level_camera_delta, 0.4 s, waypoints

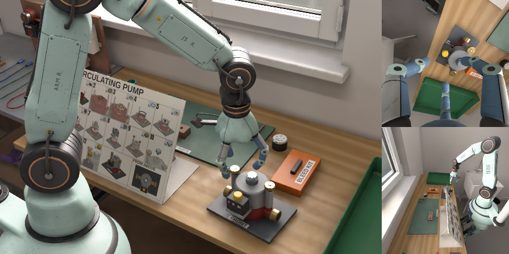R 61 717 819, 0 100 0, 64 0 77, 70, tips 0 -43 147, 37 21 146, -37 22 146. Base. Camera 936, -4 59 80, 100 7 0

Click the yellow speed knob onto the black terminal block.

done
